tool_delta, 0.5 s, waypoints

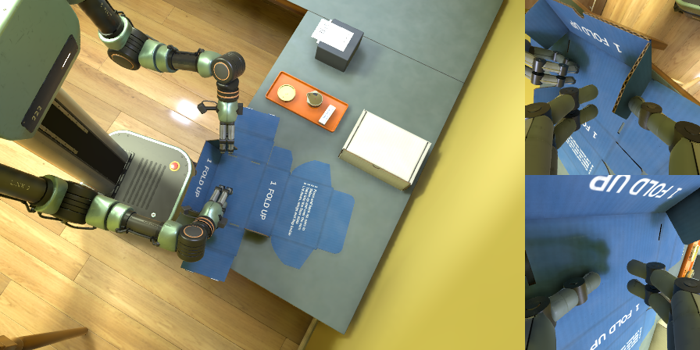R -119 1168 262, 26 73 63, 17 -68 71, 27, tips 0 -21 144, 12 23 147, -12 23 147. L -111 1118 414, -7 77 -63, -5 63 78, 32, tips 0 26 146, 12 -23 147, -12 -23 146. Base. Camera 1198, -1 96 28, 100 1 0

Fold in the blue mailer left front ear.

R503491508500501501529t500471504i500500500m500500500 L544469531507520543497t500497499i500500500m500500500 B500500500
